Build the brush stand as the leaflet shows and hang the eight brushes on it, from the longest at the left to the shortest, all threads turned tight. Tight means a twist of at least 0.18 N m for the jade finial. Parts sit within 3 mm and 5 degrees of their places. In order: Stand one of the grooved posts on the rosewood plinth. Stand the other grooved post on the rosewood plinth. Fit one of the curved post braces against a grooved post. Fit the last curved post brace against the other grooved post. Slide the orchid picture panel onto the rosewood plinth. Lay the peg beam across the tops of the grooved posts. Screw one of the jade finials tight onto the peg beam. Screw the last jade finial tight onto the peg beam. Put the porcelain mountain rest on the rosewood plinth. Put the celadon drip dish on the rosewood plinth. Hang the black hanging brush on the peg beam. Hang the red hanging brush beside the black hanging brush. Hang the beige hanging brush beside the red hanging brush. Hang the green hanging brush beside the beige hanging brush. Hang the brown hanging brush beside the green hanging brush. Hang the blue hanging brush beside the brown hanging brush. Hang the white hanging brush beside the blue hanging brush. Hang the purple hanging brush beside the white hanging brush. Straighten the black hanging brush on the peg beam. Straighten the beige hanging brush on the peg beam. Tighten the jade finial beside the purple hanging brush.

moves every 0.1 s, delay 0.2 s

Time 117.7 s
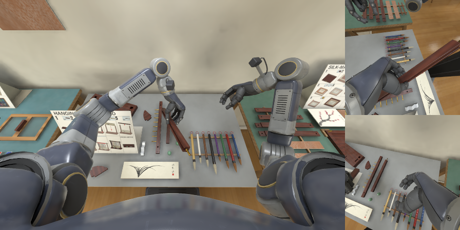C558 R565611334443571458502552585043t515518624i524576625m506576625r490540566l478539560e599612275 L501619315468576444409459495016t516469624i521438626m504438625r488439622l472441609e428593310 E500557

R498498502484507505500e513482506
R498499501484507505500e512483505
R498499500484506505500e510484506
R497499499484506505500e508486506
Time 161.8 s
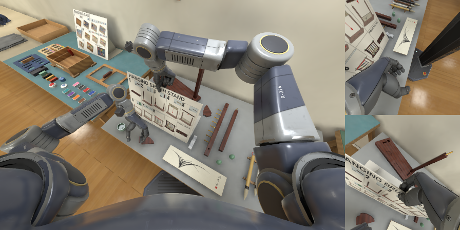C558 R488601349485596477551527582000t515542623i523555625m507555625r490542556l478542551e558546318 L457638301468576443409459496043t515482624i521424625m504424625r487423622l472421609e391593281 E500557

R501478499
R501476499
R501478498
R501482499
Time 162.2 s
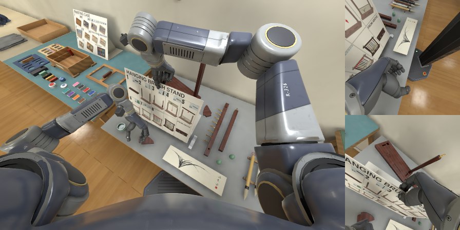C558 R488594348486597478551526582000t515542623i523555625m507555625r490542556l478542551e557541317 L457638301468576443409459496043t515482624i521424625m504424625r487423622l472421609e391593281 E500557

R501490499
hold
hold
hold
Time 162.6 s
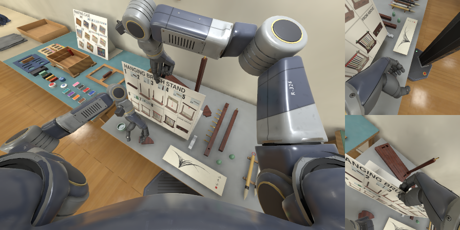C558 R488587348486597478551526582000t515542623i523555625m507555625r490542556l478542551e557539316 L457638301468576443409459496043t515482624i521424625m504424625r487423622l472421609e391593281 E500557

hold
hold
R502499499
hold
